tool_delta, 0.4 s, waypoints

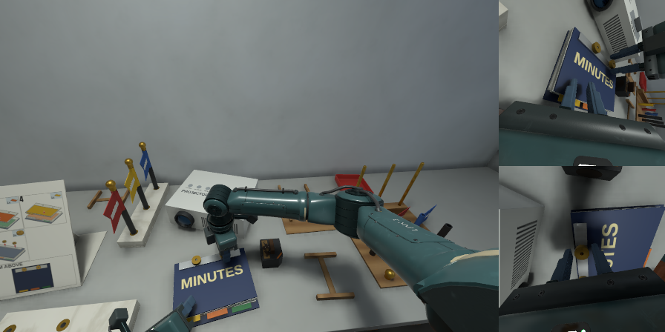R -76 554 367, -1 100 0, 42 1 -91, 36. L -152 555 225, 18 57 80, 77 -59 25, 19. Base. Head -22 34. Camera 605, 0 56 83, 100 0 0

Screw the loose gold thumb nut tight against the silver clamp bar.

R500500500500500403500 L498496502501499500501 B500500500
